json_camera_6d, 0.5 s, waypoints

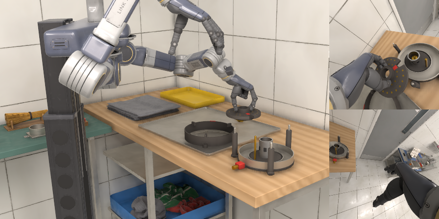R 77 -152 1062, 4 96 28, 100 -2 -5, 96, tips 15 -12 123, 21 106 124, 4 106 125, -13 107 122, -28 104 102. L 307 -7 1632, 4 96 29, -98 9 -16, 41, tips 14 -18 124, 24 -75 126, 7 -75 125, -10 -43 56, -22 -42 51. Base. Camera 647, -4 -96 -28
{"right": {"position": [0.077, -0.152, 1.062], "rotation": [0.041, -0.285, 0.958, 0.998, -0.024, -0.050], "gripper": 0.096, "thumb": [0.015, -0.012, 0.123], "index": [0.021, 0.106, 0.124], "middle": [0.004, 0.106, 0.125], "ring": [-0.013, 0.107, 0.122], "little": [-0.028, 0.104, 0.102]}, "left": {"position": [0.307, -0.007, 1.632], "rotation": [0.179, 0.278, -0.944, -0.983, 0.090, -0.160], "gripper": 0.041, "thumb": [0.014, -0.018, 0.124], "index": [0.024, -0.075, 0.126], "middle": [0.007, -0.075, 0.125], "ring": [-0.010, -0.043, 0.056], "little": [-0.022, -0.042, 0.051]}, "base": [0.000, 0.000, 0.000]}

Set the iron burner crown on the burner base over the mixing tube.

{"right": {"position": [0.076, -0.153, 1.062], "rotation": [0.041, -0.284, 0.958, 0.998, -0.026, -0.051], "gripper": 0.096, "thumb": [0.015, -0.012, 0.123], "index": [0.021, 0.106, 0.124], "middle": [0.004, 0.106, 0.125], "ring": [-0.013, 0.107, 0.122], "little": [-0.028, 0.104, 0.102]}, "left": {"position": [0.323, -0.002, 1.606], "rotation": [-0.178, 0.288, -0.941, -0.983, -0.005, 0.184], "gripper": 0.027, "thumb": [0.019, -0.059, 0.109], "index": [0.021, -0.053, 0.120], "middle": [0.006, -0.054, 0.117], "ring": [-0.011, -0.043, 0.056], "little": [-0.022, -0.042, 0.051]}, "base": [-0.001, 0.000, 0.001]}
